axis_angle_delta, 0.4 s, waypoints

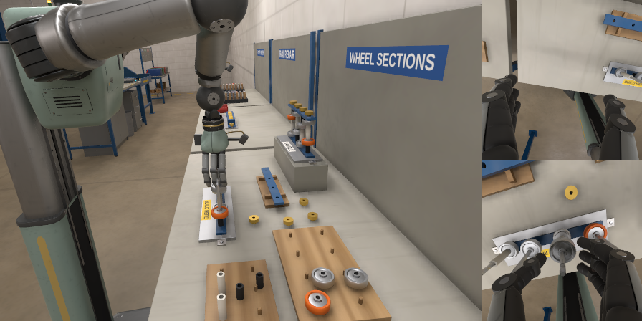R 393 -95 136, 1 0 -100, -27 -96 0, 50, tips 0 -33 145, 23 31 146, 0 34 147, -23 31 147. L 425 331 301, 0 0 -100, 0 -100 0, 126, tips 0 76 145, 23 -74 147, 0 -74 147, -23 -74 147. Base. Camera 332 -915 488, 15 93 -35, 98 -17 -5

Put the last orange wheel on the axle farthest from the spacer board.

right position: 2.0 -3.5 5.7; rotation: -0.57 0.75 -0.34 0.4; gripper: 7.2; thumb: 0.0 -1.2 -0.1; index: 0.0 1.3 0.0; middle: 0.0 1.1 -0.1; ring: 0.0 1.3 0.0
left position: 0.0 0.0 0.0; rotation: -0.23 0.97 0.03 0.3
base: 0.0 0.0 0.0
